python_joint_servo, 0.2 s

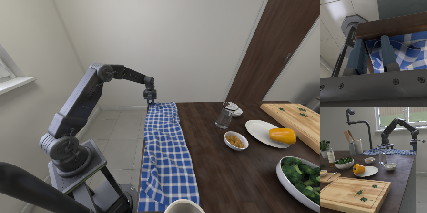R joints -15 47 73 0 60 150, 539 92 15, 0 0 -100, 71 -70 0, 26. Camera 83 -440 492, 59 55 -59, 69 -73 0
arm.servo_j([-0.259, 0.828, 1.274, -0.002, 1.041, 2.612])
arm.gripper.move(0.026)

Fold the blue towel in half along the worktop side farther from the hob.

arm.servo_j([-0.259, 0.829, 1.272, -0.002, 1.042, 2.617])
arm.gripper.move(0.016)
